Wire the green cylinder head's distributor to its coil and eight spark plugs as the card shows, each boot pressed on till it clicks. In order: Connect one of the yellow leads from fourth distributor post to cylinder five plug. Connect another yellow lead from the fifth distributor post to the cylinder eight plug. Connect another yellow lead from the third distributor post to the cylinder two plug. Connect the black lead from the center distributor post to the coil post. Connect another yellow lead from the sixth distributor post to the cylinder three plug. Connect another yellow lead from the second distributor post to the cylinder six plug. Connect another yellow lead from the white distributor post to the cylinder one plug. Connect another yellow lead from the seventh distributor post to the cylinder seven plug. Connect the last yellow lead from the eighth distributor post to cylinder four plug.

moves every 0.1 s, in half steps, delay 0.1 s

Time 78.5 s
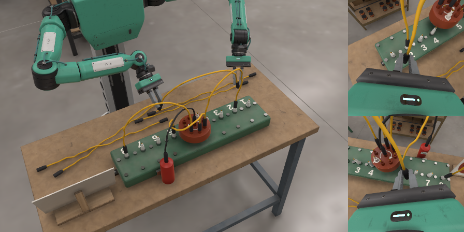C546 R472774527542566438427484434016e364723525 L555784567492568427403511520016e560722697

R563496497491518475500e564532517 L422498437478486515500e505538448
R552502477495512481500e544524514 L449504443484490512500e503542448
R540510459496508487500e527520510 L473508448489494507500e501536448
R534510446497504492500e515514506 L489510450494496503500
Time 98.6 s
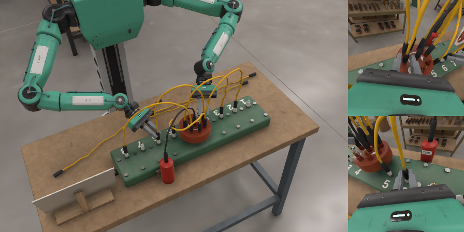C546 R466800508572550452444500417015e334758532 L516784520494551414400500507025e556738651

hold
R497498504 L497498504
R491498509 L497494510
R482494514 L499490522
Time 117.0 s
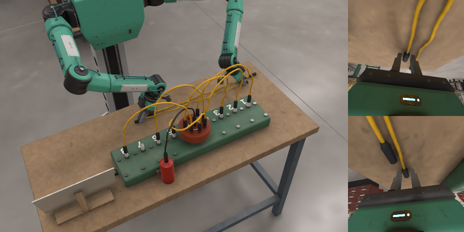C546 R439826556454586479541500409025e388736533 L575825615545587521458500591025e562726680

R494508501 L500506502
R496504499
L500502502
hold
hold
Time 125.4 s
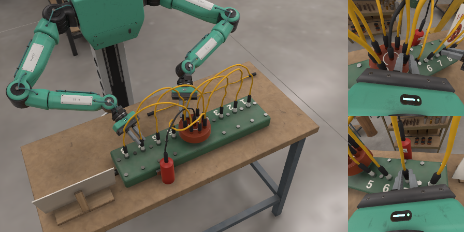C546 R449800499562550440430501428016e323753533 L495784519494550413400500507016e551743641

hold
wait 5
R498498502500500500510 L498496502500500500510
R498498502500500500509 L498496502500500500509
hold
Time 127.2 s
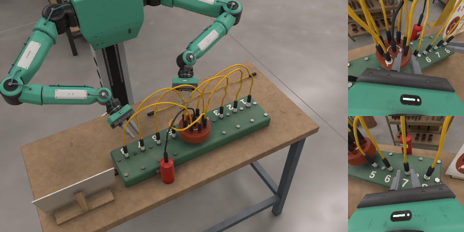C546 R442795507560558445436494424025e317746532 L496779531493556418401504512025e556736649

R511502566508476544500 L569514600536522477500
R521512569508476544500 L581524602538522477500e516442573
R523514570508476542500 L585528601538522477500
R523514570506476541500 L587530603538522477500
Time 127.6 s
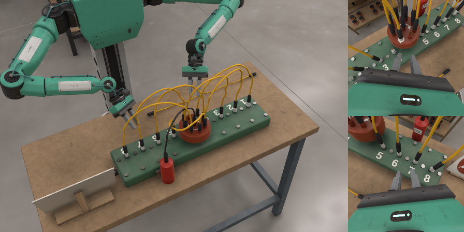C546 R443795520548576457453481414025e326734527 L509782551493574434405515527025e561722665

R521514569506476541500 L585530603538522477500
R521514569506476543500 L587528603538522475500
R521512568508478542500 L587528601538522475500e499486552
R521512569508478542500 L589526601538522475500
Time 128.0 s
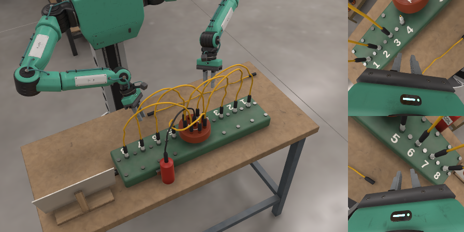C546 R447799534529590468476474406025e344728524 L527788572499590456414522546025e562718680

R519512569506476541500e606482507 L589526601538522477500
R519510567506476541500e607484513 L589526603538522477500
R517510567507478539500e602492518 L589524601536522475500
R517510567509478540500e604494524 L589522601536522473500
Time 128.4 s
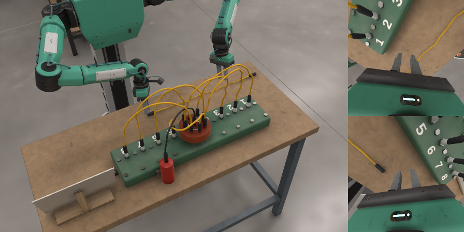C546 R452801548505597475501475403025e366724525 L546794592510597480427521565025e561718691

R517510567506476541500e603504530 L589522601538522475500
R519506565506476541500e606508539 L591520599538522475500
R517510565506476541500e605508545 L591522599538520475500
R514514557507478537500e591514545 L582526590534520476500
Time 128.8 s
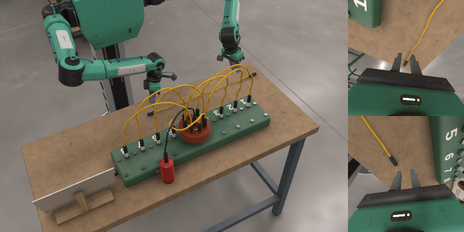C546 R456803562480596479524484404025e388724532 L565799613526597502442514580025e559719700

R514522546506482533500 L570530574531518478500
R508534527504486527500 L550540547525514481500
R503546508503488519500 L528548520518510486500
R501542496502492512500 L514540504511506491500
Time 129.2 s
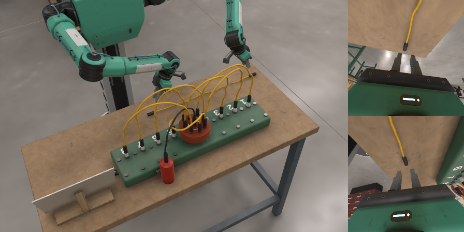C546 R460808571459589479539496408025e404728540 L580807629541589518453503588025e559721704

R499530496501496506500 L504528499507504495500
R498512500 L498512500
R498502502
hold
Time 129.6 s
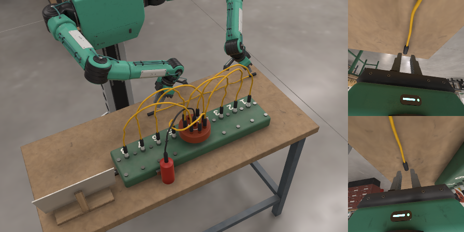C546 R460815571455587478543500410025e407733543 L582814629545586522457500590025e560722699

hold
L498498500
hold
R498500500
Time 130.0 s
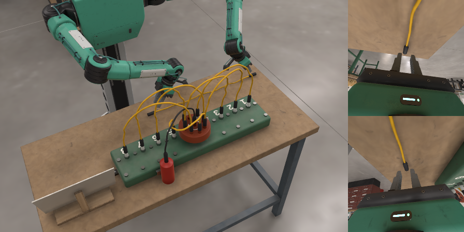C546 R460815571455587478543499410025e407733543 L582814629545586522457500590025e560722699

R498500500 L496496499
hold
hold
hold
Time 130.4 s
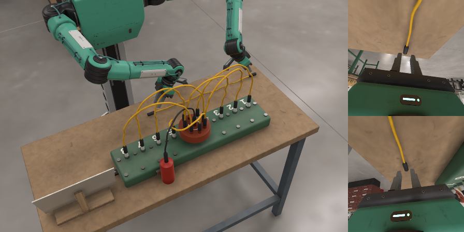C546 R460815571455587478543499410025e407733543 L582814628545586522457500590025e560722698

R492506499500498500500 L503508505
R484516496 L509518507
R478528495500498502500 L515528510
R475534492500498500500 L519534511
R477536493500498500500 L519536511
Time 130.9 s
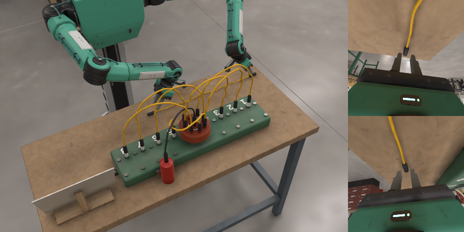C546 R458819570455586478544500410025e406735542 L584817630545586522456500590025e560723698

R479532493 L517534510
R483526494e496510499 L511526510
R488520496 L507520507
R492514499 L502512502
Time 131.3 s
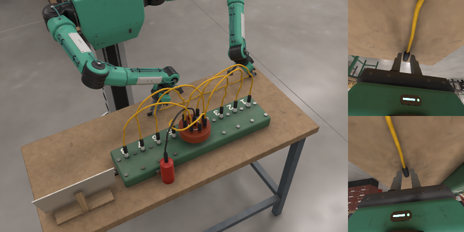C546 R454826568455586477545500411025e403738541 L588825631545586522456500590025e560724696

R494510499 L500506502
L498502502
hold
hold
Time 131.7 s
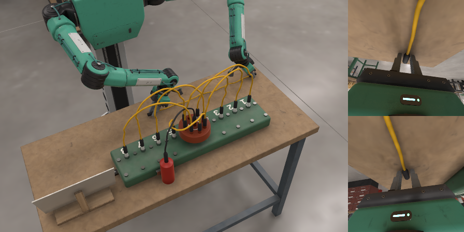C546 R453828568455586477545500411025e403739542 L589827632546586522457500590025e560725695

R496504499500500500475 L498502502500500502475
hold
hold
L497502504502498500500
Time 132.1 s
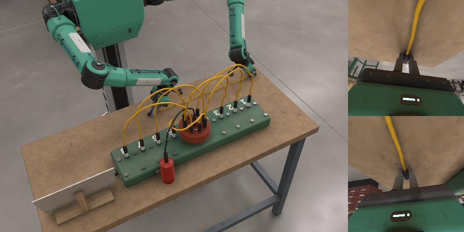C546 R453828568455586478545500411016e403739542 L589827631545587521457501590016e560725695

R498498498498500498500 L497498504500498500500
R498490498499502496500 L496488501498498502500
R502470500499504494500 L494470501495496505500
R504448503500506488500 L492450497491494507500
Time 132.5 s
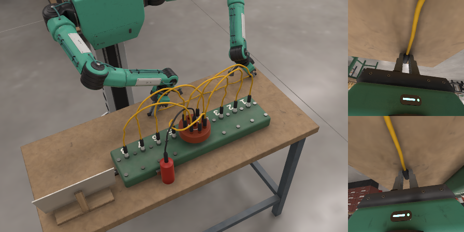C546 R453827568456587478544499410016e403738541 L589825631544587521456501590016e560725696

R506430499499508480500 L491436493484490510500
R505418493498514471500e460446470 L492428485478486515500
R508408485499518465500 L495424475471482520500
R511400477498522459500 L500424470464478523500
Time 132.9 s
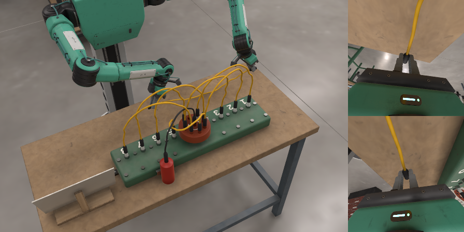C546 R455812567469593479536491407016e396730536 L588812629535593513448508585016e558723705

R514402470496524453500 L501428462460476527500
R517412466497524451500 L502436458460476527500
R519428462498522453500 L503448452460476525500
R524440457498522453500 L505456446460476525500
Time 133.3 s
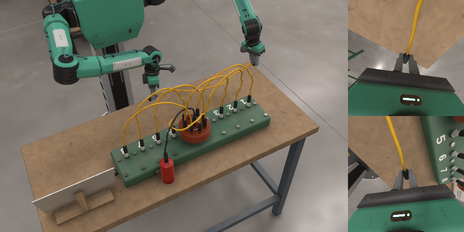C546 R459793560498598480515481403016e381720529 L589798621516598490432519571016e556722713

R527450451496524453500e439492486 L506464440460476527500
R529454450497524451500 L507468438460476527500
R531456448497524451500 L505468436460476527500
R534458446497524451500 L503468432460476527500
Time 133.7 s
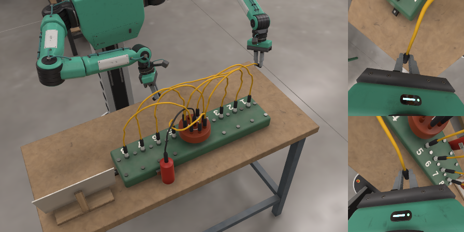C546 R465783550527593476491478403016e367718526 L590791609502593464417522552016e556722714

R533464450496522455500 L492472428464478523500
R532472458497518461500 L474478428469480520500
R528480470496514467500 L447484430473484517500
R525486481497512475500 L421488432478488513500
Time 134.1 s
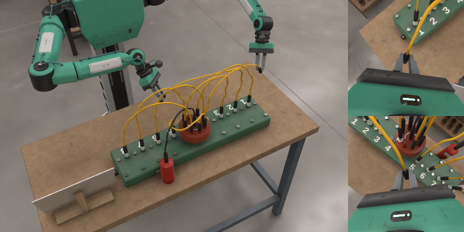C546 R473776540550581469470483406016e358723524 L588786593494581442407517533016e557722710

R523490491499510480500e504514499 L402492432483490510500e508494475
R523492493499510482500e510516501 L394492431485490508500e511492465
R523492495498508484500 L393490431487492508500e512492457
R523494495498508484500 L392494433486492510500
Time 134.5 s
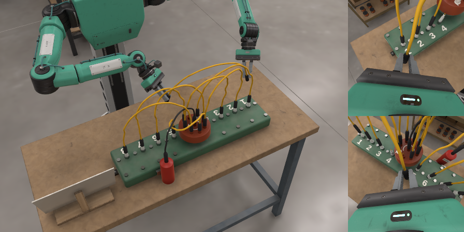C546 R479774537558573464461486409016e359727524 L568785579493572431404514524016e558721706

R523492495499508482500 L394494431486492510500
R521494495499508482500 L394494431487490508500
R521494495498508484500 L394492431485490508500
R521492495498508484500 L393492431485490508500
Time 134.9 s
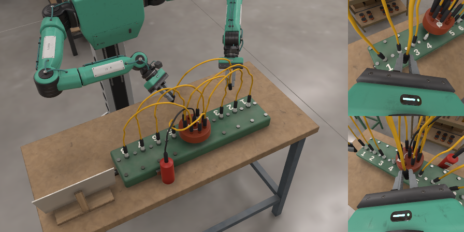C546 R484773536565565460454491412016e361732525 L546784564493565424402509517016e560720695

R523494493498508484500 L398494431484492510500
R526496489498508484500 L408496433487492508500
R530502486498508486500 L426500433487492508500
R535508479498506488500e523520507 L453506433489492507500
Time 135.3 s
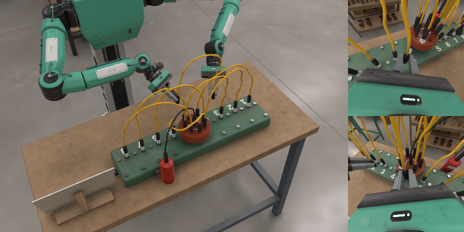C546 R490773534569557455448496415016e364738526 L526783549493557418401504511016e562726680

R538514475499504490500 L475512436491494505500
R540516473499504492500 L486516440494496503500e490528438
R534514476499504492500 L493514451494498503500e491522450
R525510483 L495508465496498501500e493516465
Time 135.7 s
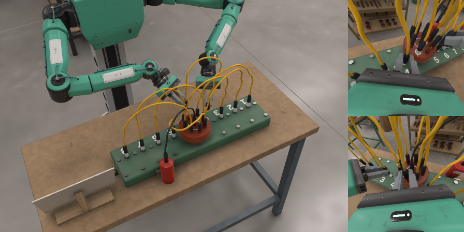C546 R499776529571552452445499417016e369742528 L521786536494552415400500508016e560734667

R511504491 L495502481e495512479
R502498498 L497500494498498500500e497506490
hold
L498498502500500500500
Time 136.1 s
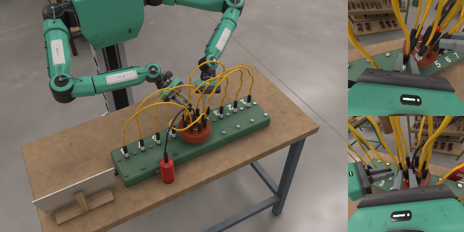C546 R501777527572550452444500417016e372744529 L521788532494550414400500506016e559737662

hold
hold
L496498501
hold
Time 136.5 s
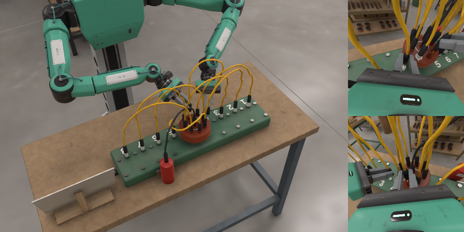C546 R501777527572550452444500417016e372744529 L521787532494550414400499507016e559737662

hold
L495498503
hold
hold
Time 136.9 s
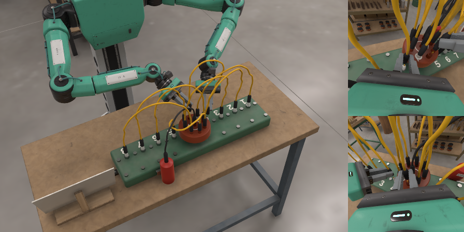C546 R501777527572550452444500417016e372744529 L521788532494550414400499507016e559737662

hold
R495504503500500498500 L496504501
R495512505 L494512503
R495520503 L493518505498500498500
R495522503 L494520503
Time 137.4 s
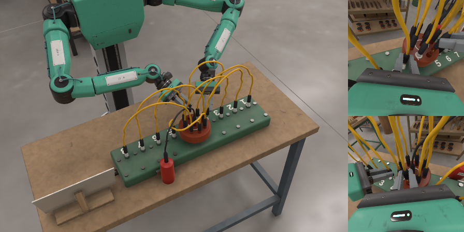C546 R501779527572550452444500417016e371745529 L520789533494550414400500507016e559738662

R495522503 L495522503
R496522501 L496522501
R498524502 L498522502
R498526502 L498524502
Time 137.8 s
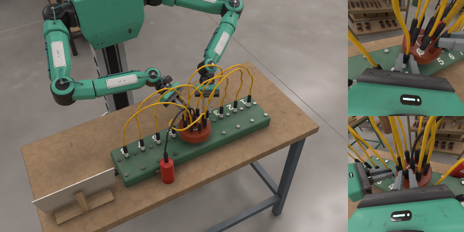C546 R501784527572550452444500417016e371749530 L520794533494550413400500507016e558742663

R498528500e503512505 L498530502
R498532500e503512505 L496536501
R498536500e503512505 L496534501
R498534500e505512505 L496530499
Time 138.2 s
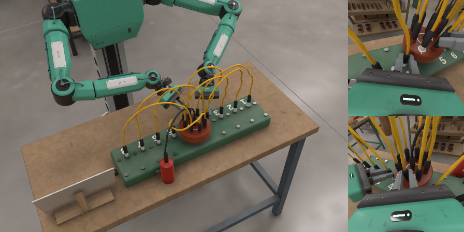C546 R501787527573547451444500417016e371751531 L520797533495547412400501506016e557745663

R498522500e504502501 L496522501
R498514500e504496499 L496512501508502501500
R498504500e504494499 L496504501
R498496502e502492498 L496496501
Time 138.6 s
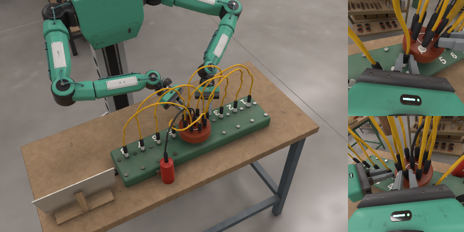C546 R501787527573548451444500417016e371751531 L520797533494548413400500507016e557745663

Re504490499 L496494501
R496494501
hold
hold
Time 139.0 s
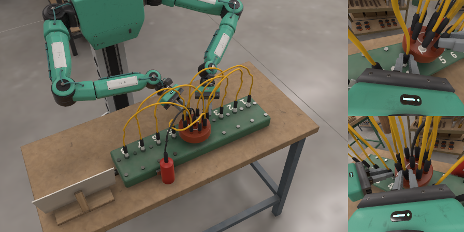C546 R501787527572550452444500417016e371750531 L520797533494550414400500507016e558743662

hold
R496494501500502500510 L496494501500500500510
R496494501500502498509 L496494501500500500509
hold
R498502502500500500500
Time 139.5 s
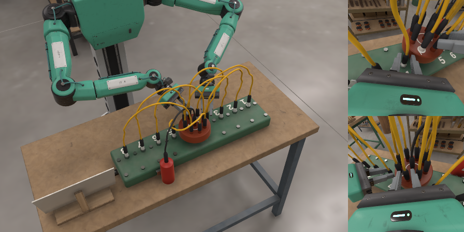C546 R501786527572550451444501417025e371750531 L520796533494550414400500507025e558743662

R496500501 L499498504
R489496507 L498496512
R476488515 L500488528
R464480523 L499478548
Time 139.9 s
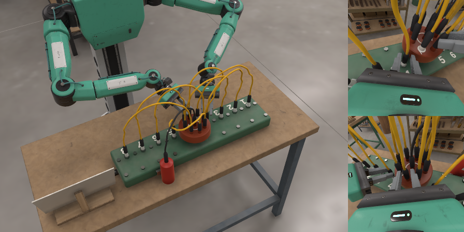C546 R500786528572550451444501417025e371750531 L520796534494550414400500507025e558743663

R455470532e471488490 L499470566
R448464539e469484490 L499464579
R443466547e467486491 L498466585
R439474550e465492493 L496472586
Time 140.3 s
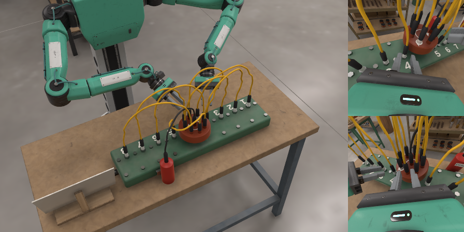C546 R492781534572550451444501417025e365748529 L521791546494550414400500507025e560739676

R438482552 L492480584
R440486552 L493484582
R449488545 L493488568
R463492533 L495492548
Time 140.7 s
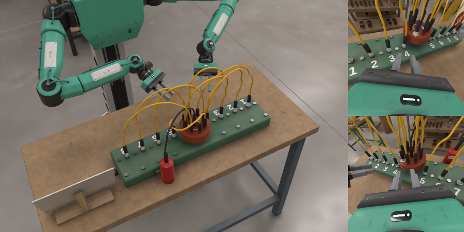C546 R479776544572550451444501417025e357748528 L520786564494550414400501507025e560734693

R477496519 L496494526
L497498510
hold
hold
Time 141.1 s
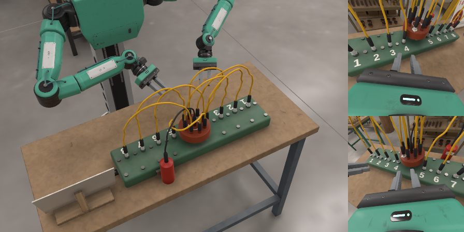C546 R474775549572550451444501417025e355749528 L520785571494550414400500507025e559732699

hold
hold
hold
L498498502
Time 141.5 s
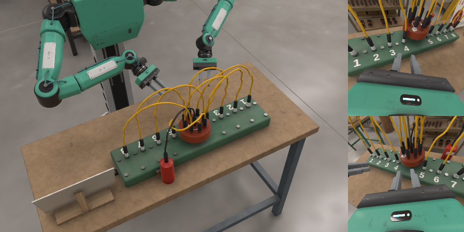C546 R474775549572550451444501417025e355749528 L520785571494550414400500507025e559732699

hold
hold
hold
hold
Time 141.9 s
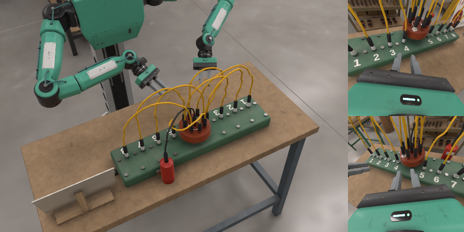C546 R474775549572550451444501417025e355749528 L520785571494550414400500507025e559732700

done
